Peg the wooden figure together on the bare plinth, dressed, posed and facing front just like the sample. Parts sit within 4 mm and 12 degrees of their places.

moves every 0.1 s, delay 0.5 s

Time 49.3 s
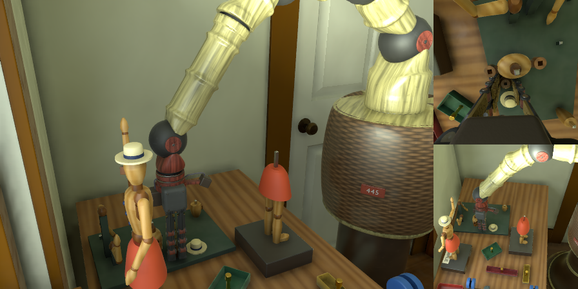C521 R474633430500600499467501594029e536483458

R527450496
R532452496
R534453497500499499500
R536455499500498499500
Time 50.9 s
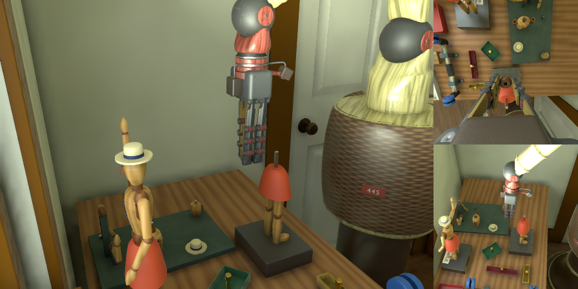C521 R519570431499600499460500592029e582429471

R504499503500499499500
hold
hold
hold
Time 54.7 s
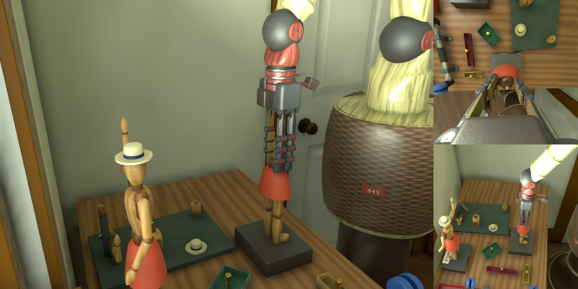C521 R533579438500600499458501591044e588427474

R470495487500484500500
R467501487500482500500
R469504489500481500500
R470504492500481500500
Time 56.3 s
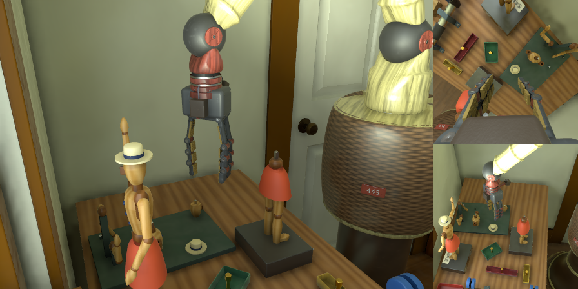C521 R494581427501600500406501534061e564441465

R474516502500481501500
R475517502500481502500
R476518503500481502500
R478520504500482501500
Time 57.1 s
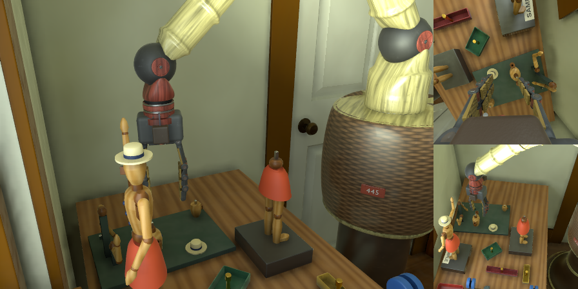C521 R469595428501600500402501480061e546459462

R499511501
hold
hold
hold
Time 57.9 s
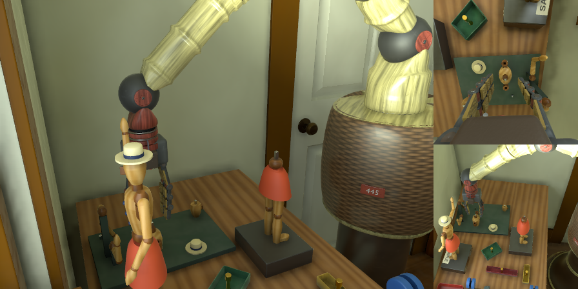C521 R461608430500600500410500455061e537473462

R501530500499500500492
R502524500
R501515500
R502506500
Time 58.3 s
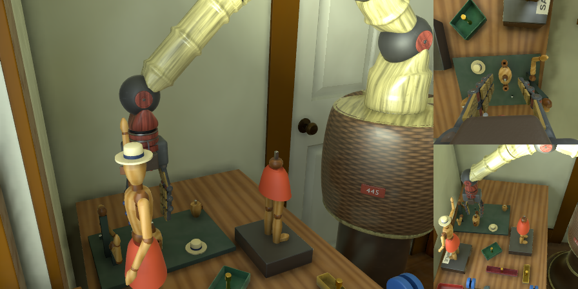C521 R461611430500600500410500456061e537473462

hold
hold
R501498501500500500478
hold
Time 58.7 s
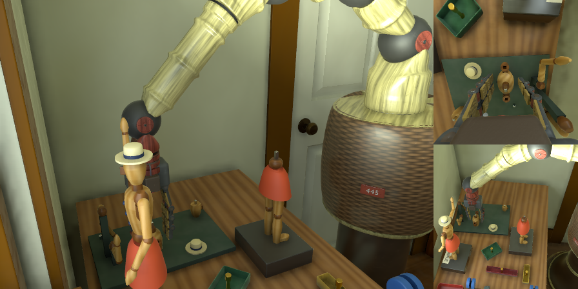C521 R461624430501600500410500456061e533483460

hold
hold
hold
hold
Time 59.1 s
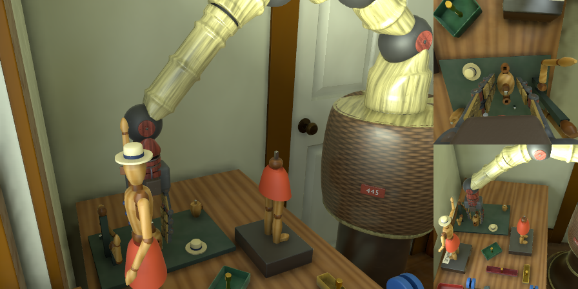C521 R461624430500600500410500456052e533483460

R501496500
R501486500
R503474500
R507460501
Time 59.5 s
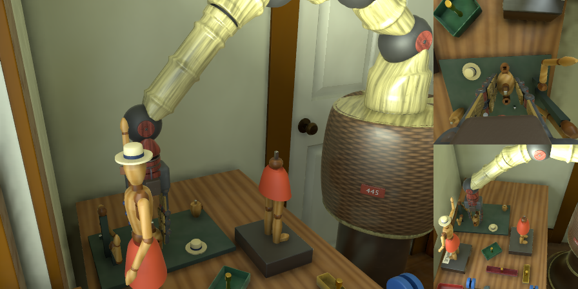C521 R461625430501600500410500456041e533484460

R513452502
R521449503
R528451504
R533454505501501499500
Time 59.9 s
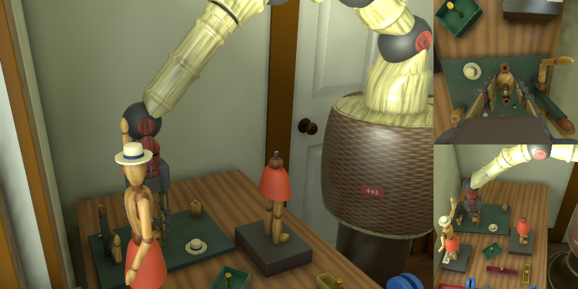C521 R461622430501600500410500456040e533482461

R536456505
R538459505
R540461505500501499500
R542462505
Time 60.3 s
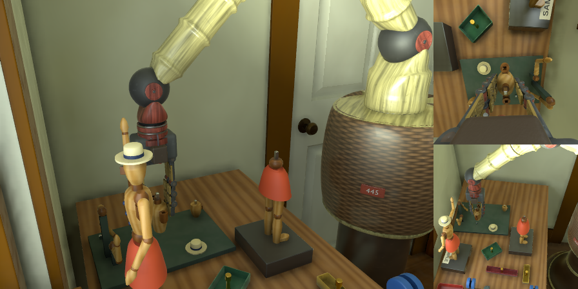C521 R467603431500600499410499456040e540467463

R543462506
R544464506
R545466506
R546468506500501499500
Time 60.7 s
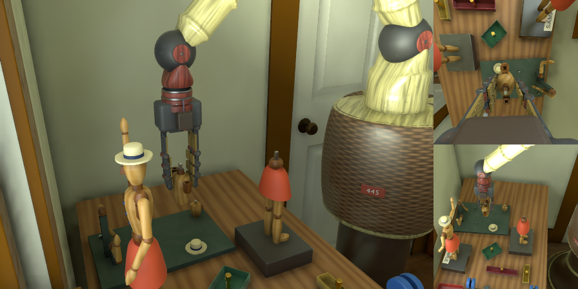C521 R481586432499600500410499457040e553450466

R547468506
R547469506
R547471506501501498500
R544477505
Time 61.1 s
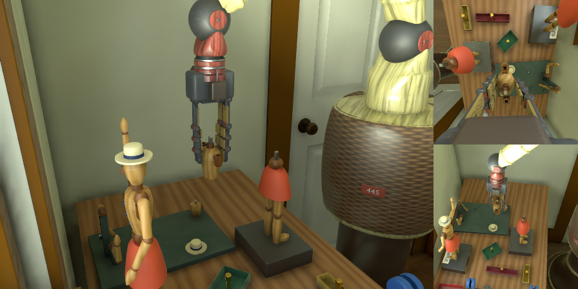C521 R498571434499600500410499457040e569435470

R539482505
R531490504500500499500
R522497503
R512501502
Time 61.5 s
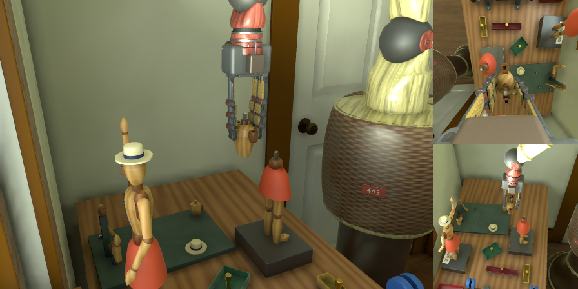C521 R517559436499600499409499458040e587424476

hold
hold
R501498501
hold
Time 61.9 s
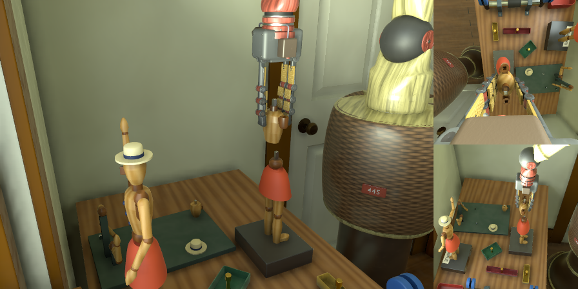C521 R532553438500600500409500459040e600419482

hold
R501504501
R500510500
R500512500500500499500
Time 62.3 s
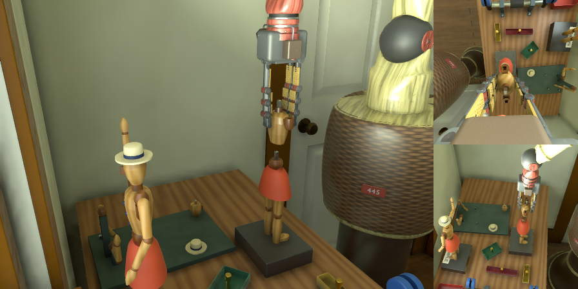C521 R533554438501600500409501459040e601419482

R500510501
R501508502
R501507502
R501503501
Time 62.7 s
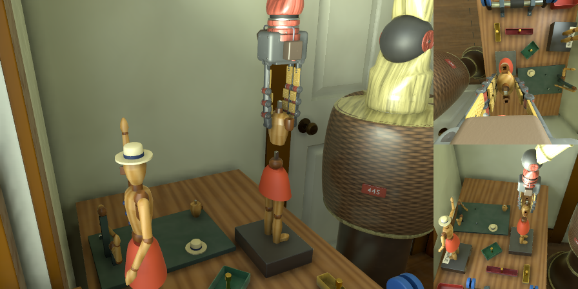C521 R534555438501600500409501459040e601419482

hold
R501498500
hold
R501499501
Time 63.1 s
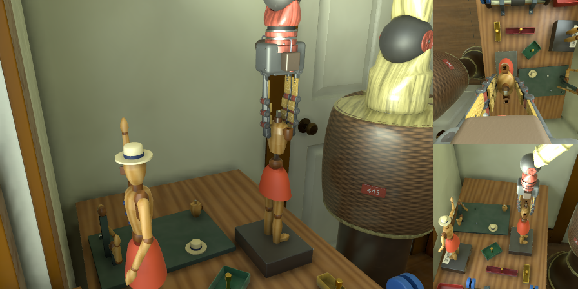C521 R533560438502600500409501459040e598420480

R501501501
R501505501
R501508501
R501509501
R501505501
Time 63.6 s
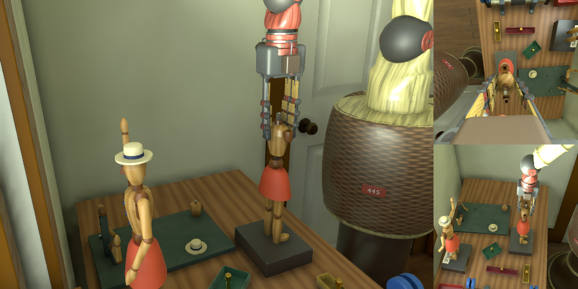C521 R533561438501600500409501459040e597421480

hold
hold
R501501501500500500515
hold
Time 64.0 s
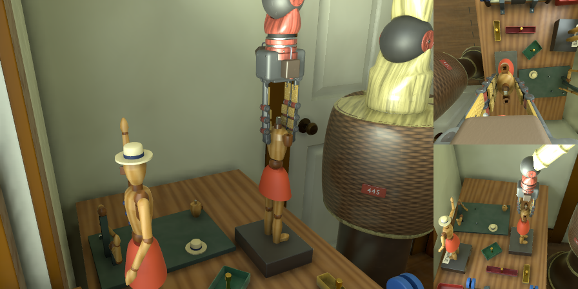C521 R533564438501600500409501459040e596421479

hold
hold
hold
hold
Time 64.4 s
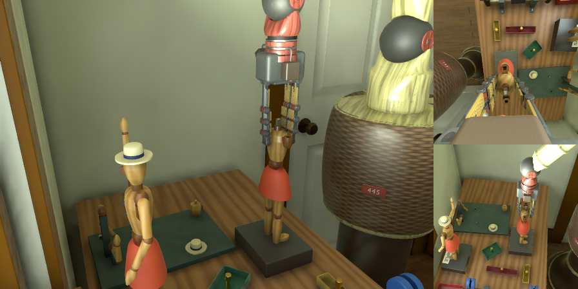C521 R533564438501600500409501459040e596422478

R501491501
R501479500
R499464500
R496453501
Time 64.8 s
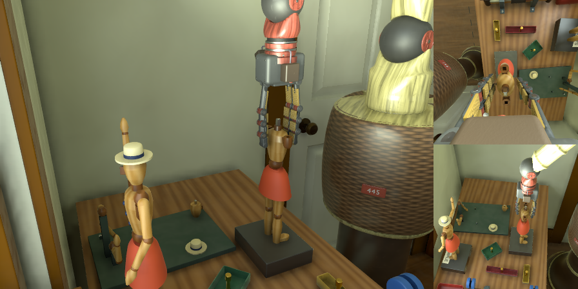C521 R533565438501600500409501459056e595422478

R483455499500500500484
R464470497
R449488496
R442502495500499499500
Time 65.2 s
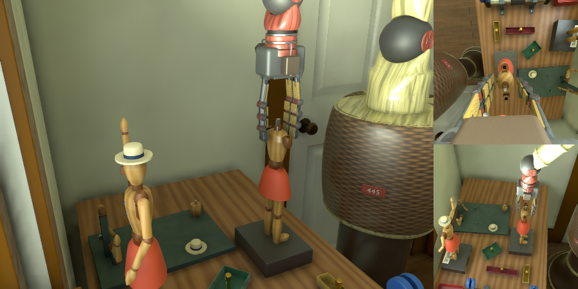C521 R533560438501600500409501459056e597421480

R442509496
R445512497
R447514498499500502500
R448517497
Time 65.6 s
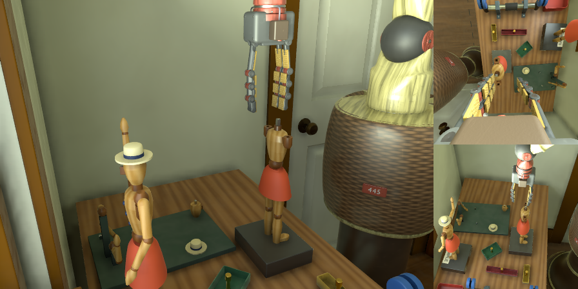C521 R524545437501600500409501459055e600418482

R448519496499499502500
R449522495
R449524496
R450525496499500501500
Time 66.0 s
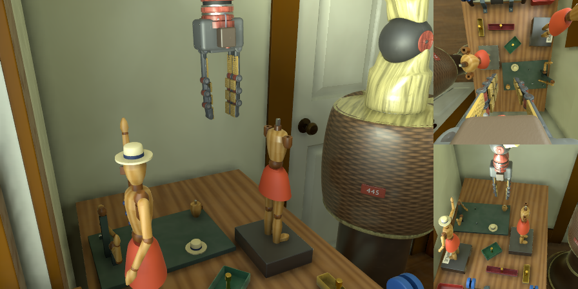C521 R499549435503600500409503458040e582425476

R451526496
R452528496499499501500
R454530496
R455533496
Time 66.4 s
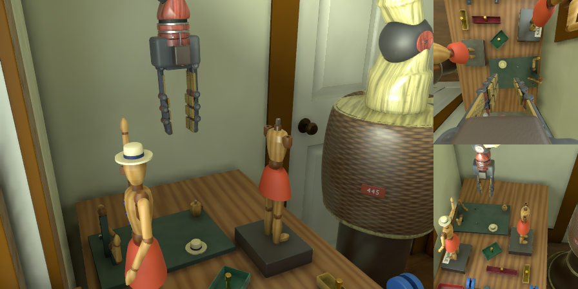C521 R477557434502600499410502457040e564436472

R458536497499500502500
R461538497
R467538497499499502500
R476537498
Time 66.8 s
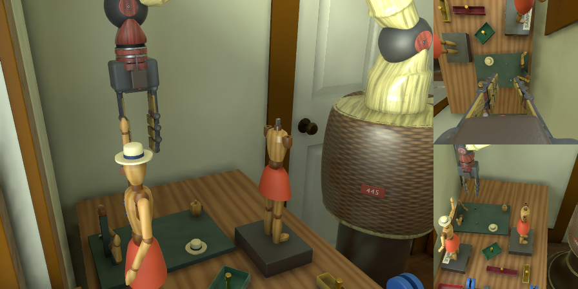C521 R454570432503600498410502456040e542457467

R486531499
R493523500
R499514500
hold
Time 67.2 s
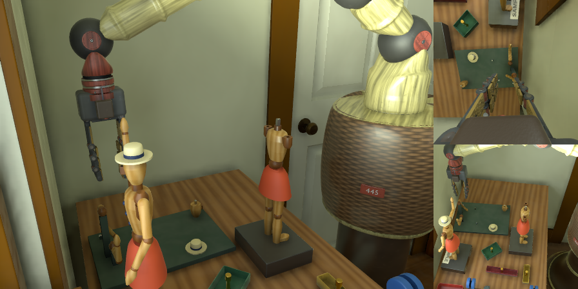C521 R439584432503600498410501456040e532473466

hold
R501498501
hold
R502503501
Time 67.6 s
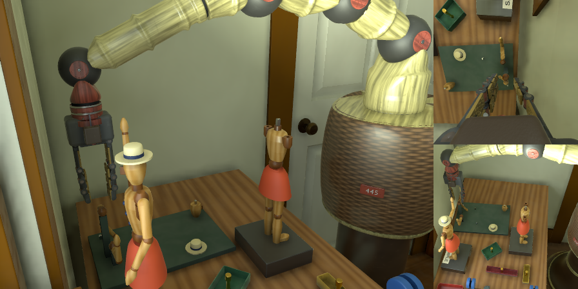C521 R432596431502600497411501455040e525488465

R504510501
R505516501500501500492
R504515500
R502509500
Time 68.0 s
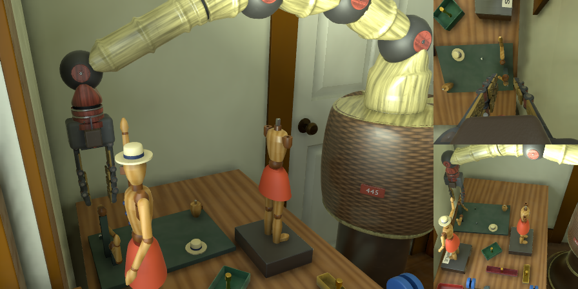C521 R432597431501600497411500455040e525489465

hold
hold
hold
R502498501500500500479
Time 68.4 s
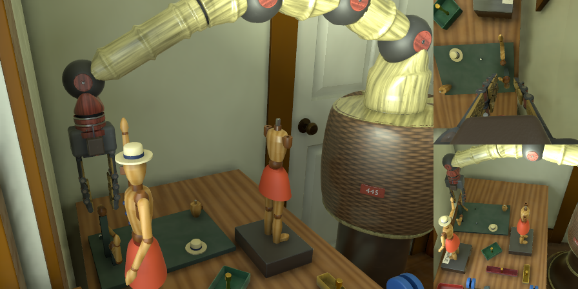C521 R433603431502600497410500456040e525492465

hold
hold
hold
hold
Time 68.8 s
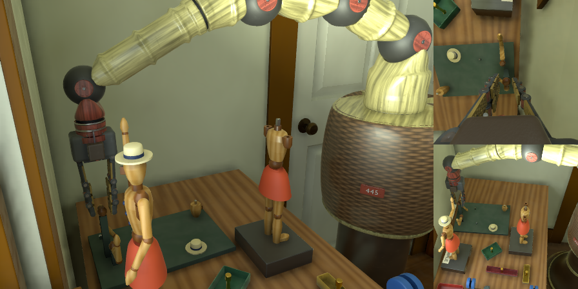C521 R433604431501600497410500456032e525493464

hold
R503497500
R503496500502500500500
R503493500
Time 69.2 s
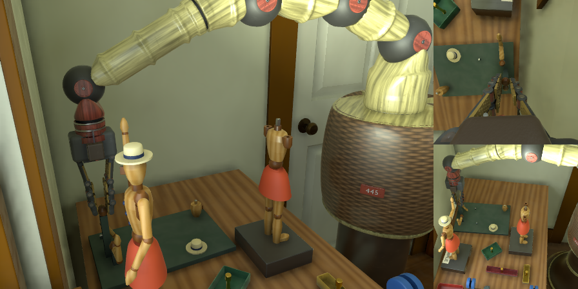C521 R433604431502600497410500456019e524493464

R502489500
R502486501
R502485501
R502488501
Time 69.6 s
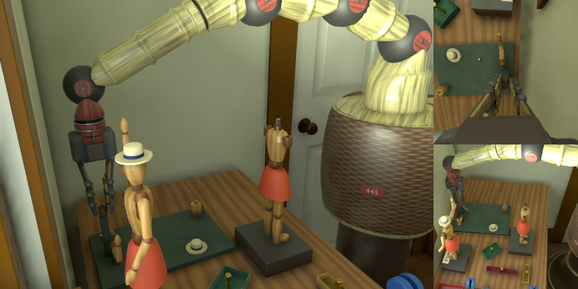C521 R433604431502600498410500456019e524493464

R502492500
hold
hold
hold
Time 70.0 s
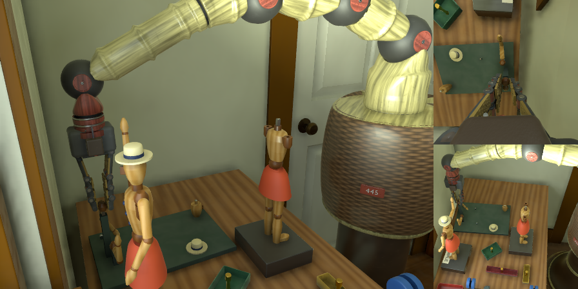C521 R433601431502600499410501456019e525492464

hold
hold
R502497501
R503497501
hold
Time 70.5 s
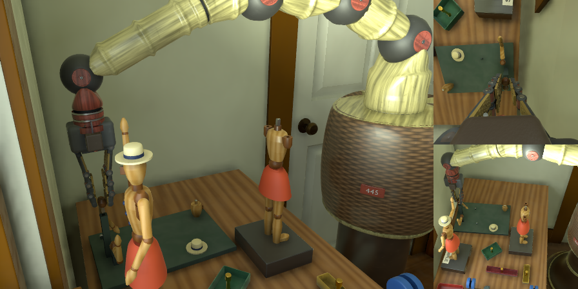C521 R433599431502600499410501456019e525490464

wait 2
R503487501
R506475501
R515463503
R527460506
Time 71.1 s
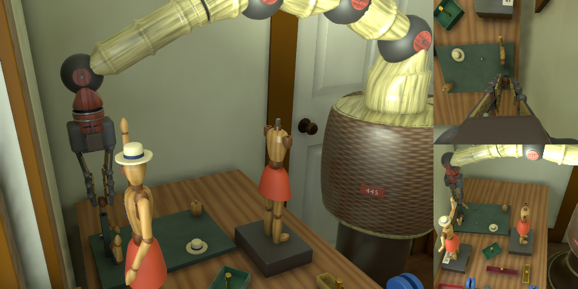C521 R433598431502600499410501456019e525490464

R535458507
R540461508500501499500
R544466508
R545469508
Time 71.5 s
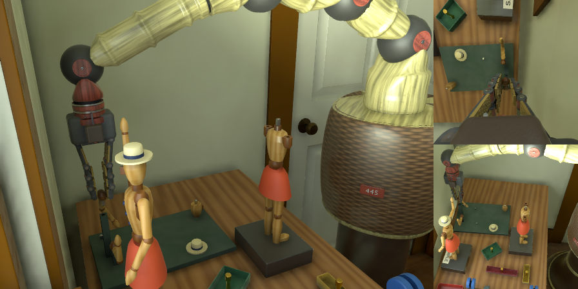C521 R434593431501600499410501456019e527486464

R546471508501500499500
R547472509
R548473509501501498500
R548473510
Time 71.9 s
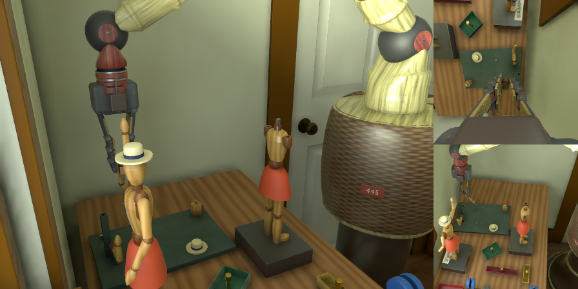C521 R449577434501600498410500457019e537465467

R549475510
R549476509
R550478509
R550478509501501499500
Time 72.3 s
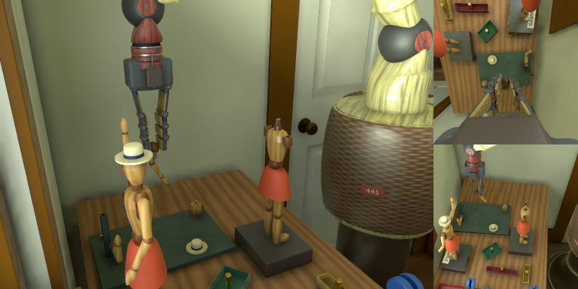C521 R467566437501600499410500457019e552447470

R551479510
R551480510
R551482510
R550485509
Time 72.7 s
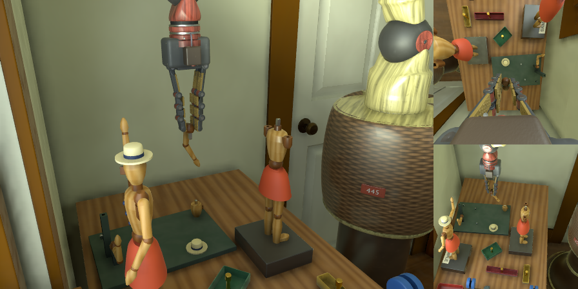C521 R487556440501600499409501458019e568433475

R546489508500501498500
R541493507
R531499506
R521504504
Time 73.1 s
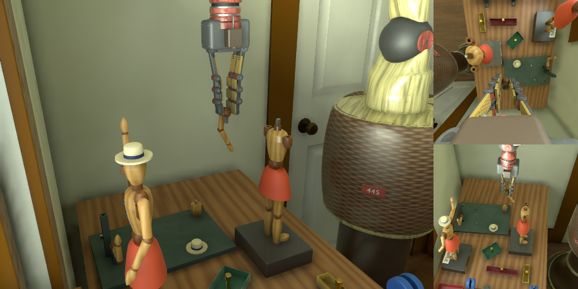C521 R508548444501600500409501458019e586423480

R510505502
hold
hold
hold
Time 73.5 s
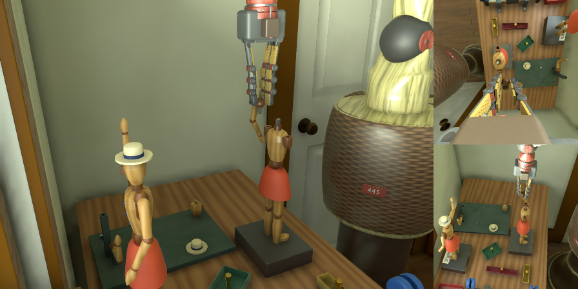C521 R526545446502600500409501459019e601417486

hold
hold
hold
hold
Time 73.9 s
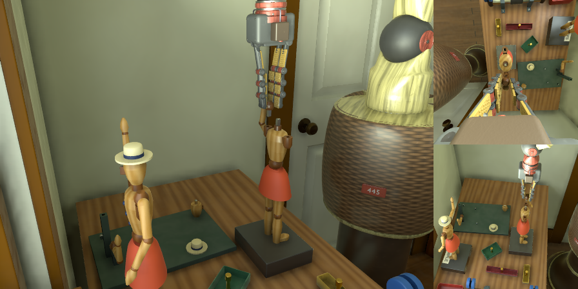C521 R529546447503600500409502459019e604417487

hold
R500500501
hold
R501499501
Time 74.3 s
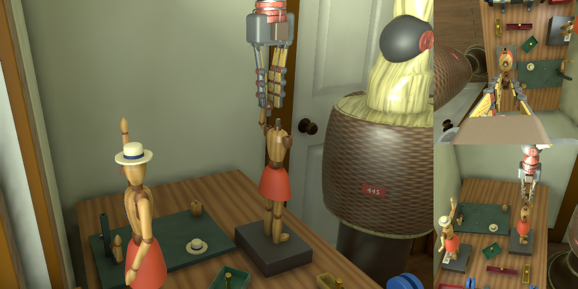C521 R529546447503600500409502459019e604417487

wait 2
R501505501
R501511500e490502493
R501512500e489502493
R500509500e492502495
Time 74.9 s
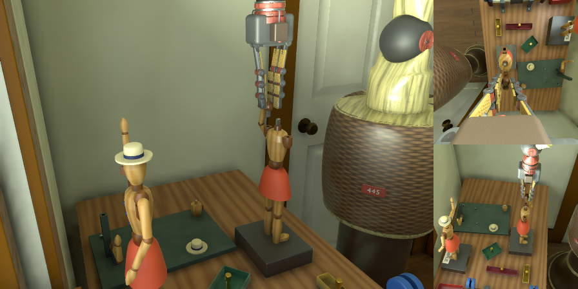C521 R529547447503600500409502459019e604417486

R501509502e494504496
R501508502e494504496
R501504501e495502496
Re497501497
hold
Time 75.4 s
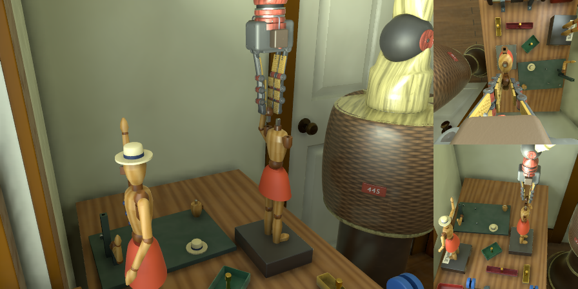C521 R529550447503600500409503459019e601417485

hold
R502503501
R502507501
R501508501
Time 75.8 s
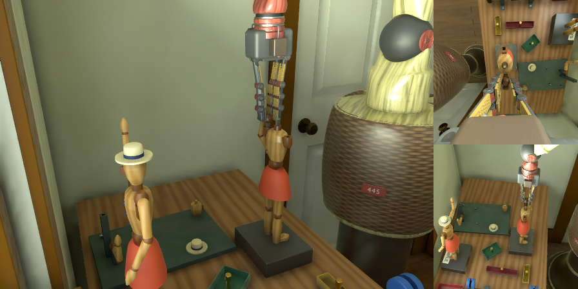C521 R529554447503600500409502459019e599418484

R501504500
hold
hold
hold
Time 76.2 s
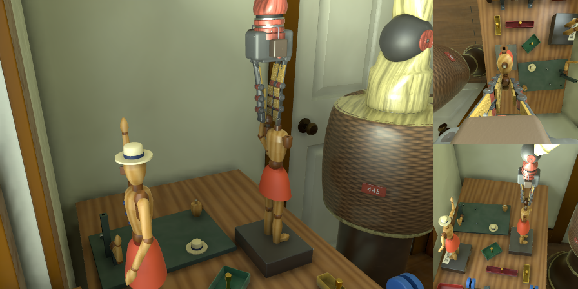C521 R529556447503600500409502459019e598419484

R501501501500500500514
hold
hold
R502500501
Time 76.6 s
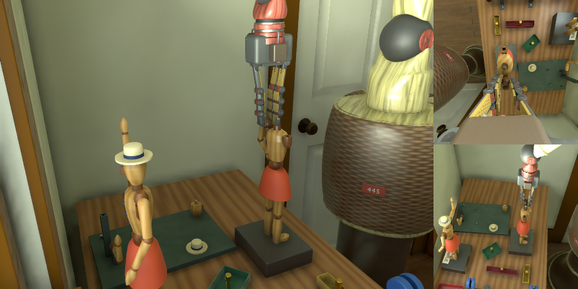C521 R529557447503600500409502459019e598419484

hold
hold
R501492501
R501481500
R492474498500500500506
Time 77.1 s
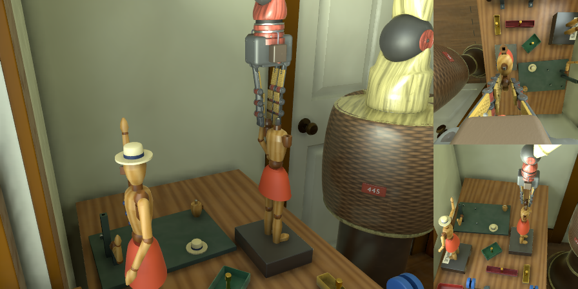C521 R529557447503600500409502459024e598419483

R476475493
R462486489
R454502487501499500500
R451514487
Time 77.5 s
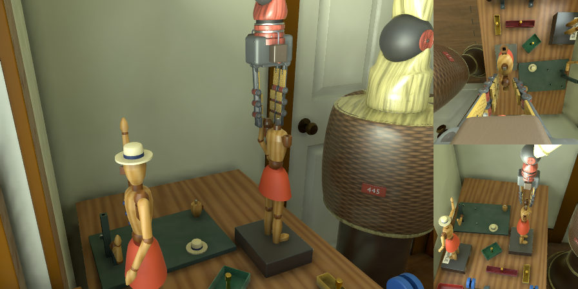C521 R529557447503600500409502459033e598419484

R452519487
R455520488500500502500
R457522488
R458524488500499502500
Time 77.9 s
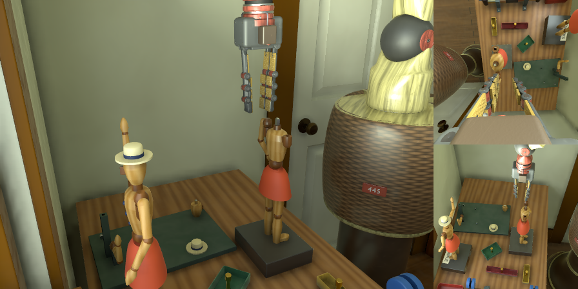C521 R520548444503600500409502459034e595419483

R458526488
R458527488499499502500
R458528488
R459529488500500502500
